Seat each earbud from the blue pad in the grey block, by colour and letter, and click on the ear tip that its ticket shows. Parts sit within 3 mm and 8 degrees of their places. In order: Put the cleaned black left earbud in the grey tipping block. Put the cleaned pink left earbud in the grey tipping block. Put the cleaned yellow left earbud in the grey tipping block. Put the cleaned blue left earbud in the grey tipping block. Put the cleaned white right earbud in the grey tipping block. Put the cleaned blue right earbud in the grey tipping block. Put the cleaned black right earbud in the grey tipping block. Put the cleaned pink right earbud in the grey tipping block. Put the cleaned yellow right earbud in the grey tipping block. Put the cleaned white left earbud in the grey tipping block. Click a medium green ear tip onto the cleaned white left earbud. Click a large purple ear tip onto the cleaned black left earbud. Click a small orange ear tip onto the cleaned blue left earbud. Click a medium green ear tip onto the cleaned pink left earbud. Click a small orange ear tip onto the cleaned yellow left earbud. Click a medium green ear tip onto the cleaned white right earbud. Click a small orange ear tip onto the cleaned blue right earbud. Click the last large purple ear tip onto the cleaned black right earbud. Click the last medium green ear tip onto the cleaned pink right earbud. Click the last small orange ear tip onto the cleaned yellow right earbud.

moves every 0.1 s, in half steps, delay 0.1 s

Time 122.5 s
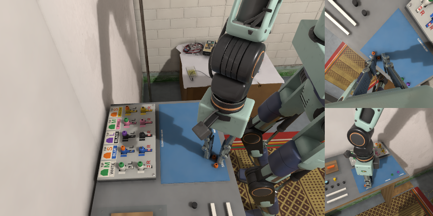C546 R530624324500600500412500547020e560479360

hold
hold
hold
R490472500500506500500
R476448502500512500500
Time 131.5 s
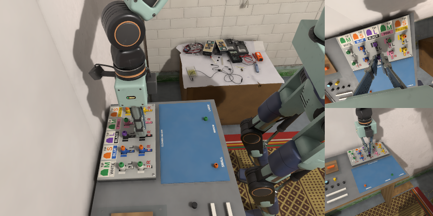C546 R483616340500600500497500600012e547491365

R500512500
R500518500500500500500
R500520500
R500516500
hold
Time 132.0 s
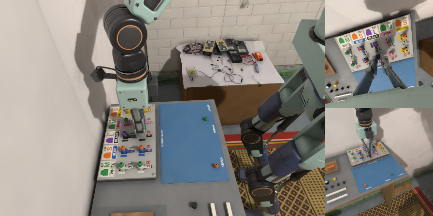C546 R483618340500600500498500600012e546492365

hold
R500508500
R500502500500500498510
R500502500500500498509
R500500500500500500500
hold
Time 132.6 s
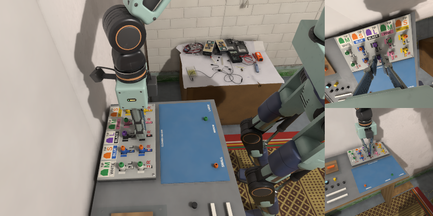C546 R483618340500600500498500600020e546492365

R504494501
R517472508
R539448514
R575454525
R603476537
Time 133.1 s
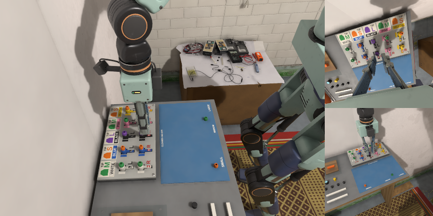C546 R487612342500600500497500600022e551486367

R615492541
R620500543
R615508541
R605518539
R575540527
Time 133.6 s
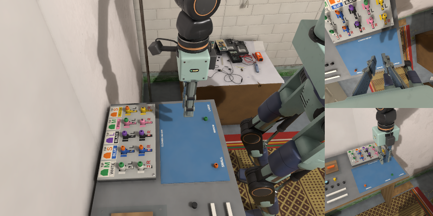C546 R517610353499600500497500600022e568469372

R543556516
R517546506
R507524503
R500508500
hold
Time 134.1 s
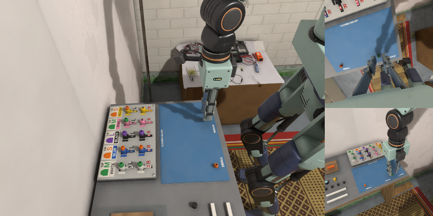C546 R529620357500600500497500600022e566471372

hold
R500500500
hold
hold
R502514500
R502524500
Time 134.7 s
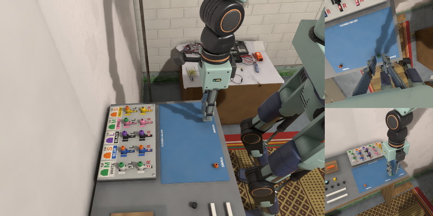C546 R529620357500600500497500600022e566471371

R500520498
R500510498
hold
hold
R500500502500498500488
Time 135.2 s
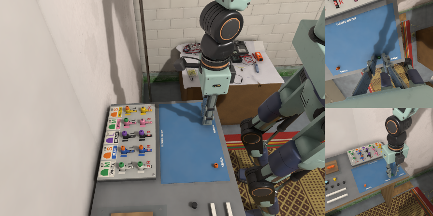C546 R529624357500600500497500600022e563474370

hold
R500500500500500500500
hold
R500500500500500500497
hold
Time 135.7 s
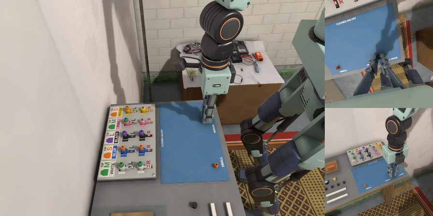C546 R529624357500600500497500600010e563474370

hold
hold
R475480498
R446460494
R420462492
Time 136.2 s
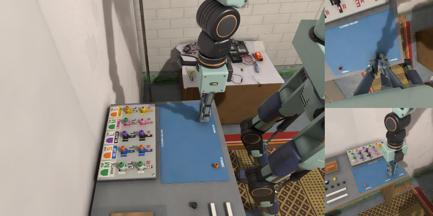C546 R525621357500600500497500600008e563473371

R403474490
R395484489
R396486491
R398488491
R400490491
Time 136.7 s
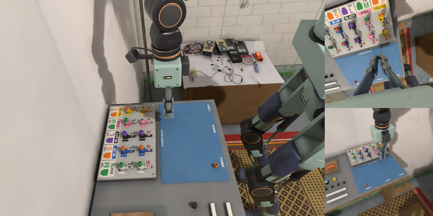C546 R499615354501600500497500600008e556479372

R418494492
R443496494
R471500498
R492506499
R500508500
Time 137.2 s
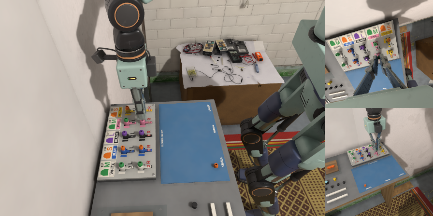C546 R483614352501600500497500600009e548488372

hold
hold
R500500500500500500507
hold
hold
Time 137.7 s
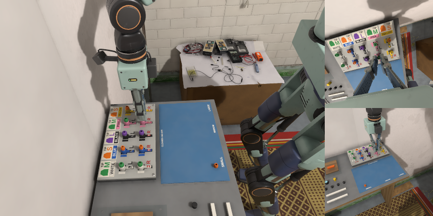C546 R483615352500600500497500600011e547488372

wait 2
R500506500500500500492
R500510500
R500510500
R500508500
R500510500
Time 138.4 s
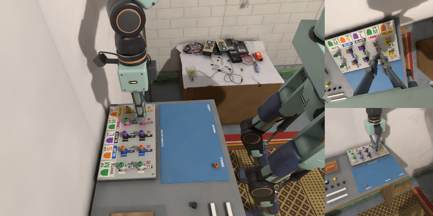C546 R483616352500600500497500600011e547489371

R500512500
R500516500
R500518500
R500514500
hold
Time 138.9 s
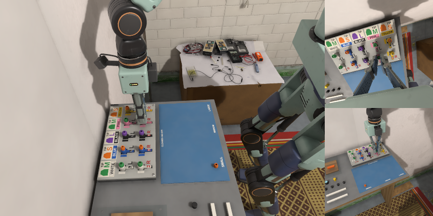C546 R483618352500600500497500600011e546490371

hold
R500508500
R500502500500500500510
R500500500500500500509
hold
hold
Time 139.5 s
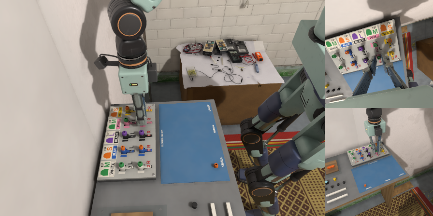C546 R483618352500600500497500600020e546490371

R500498500
R502482498
R509468493
R533472477
R560486457
R584494437
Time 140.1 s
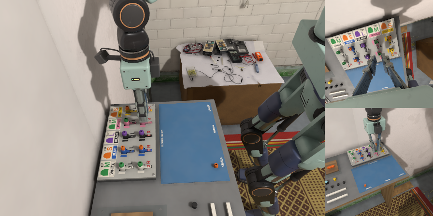C546 R486613350500600500497500600020e550486371

R597496429
R602500426
R604504424
R602508424
R599512429
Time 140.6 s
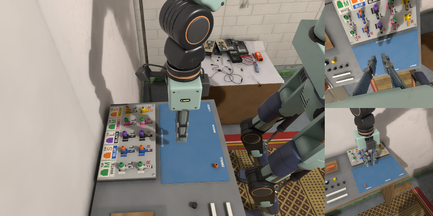C546 R512612331499600500497500600020e563476361

R579526444
R553536462
R525530480
R507518493
R500508500
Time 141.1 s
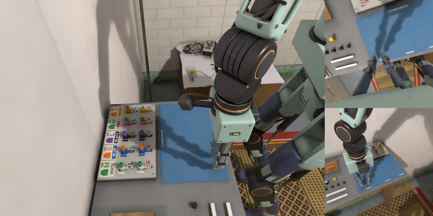C546 R530619318500600501497499600020e569477351

hold
hold
hold
R502514500
R504524501
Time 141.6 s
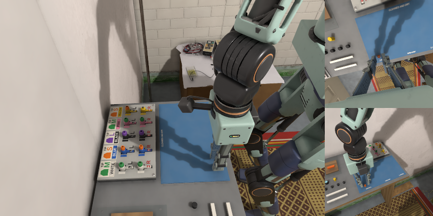C546 R530620318500600500497500600020e568477351

R502520502
R500510500
hold
hold
R500500500500500500488
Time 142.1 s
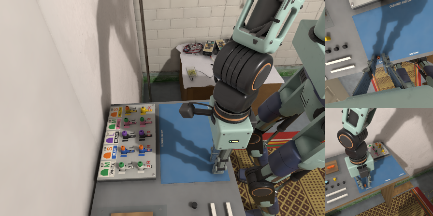C546 R531624318500600500497500600020e566479349

hold
hold
hold
hold
hold
R481482519
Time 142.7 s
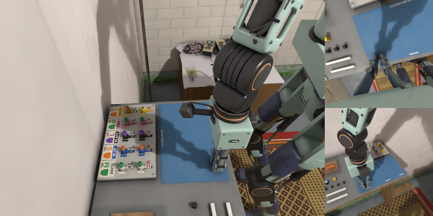C546 R531624318500600500497500600008e566479349

R458464543
R435464564
R419476577
R411484582
R412486586
